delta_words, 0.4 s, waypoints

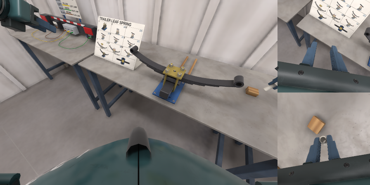R 656 358 371, 19 95 27, 29 21 -94, 16. L -335 134 435, 14 66 74, 98 0 -18, 32. Base. Head 0 48. Camera 484, 0 74 67, 100 0 0

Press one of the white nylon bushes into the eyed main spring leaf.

R left 109 up 62 away 5 cw 1 tipleft 28 close 16 B500500500 E500499
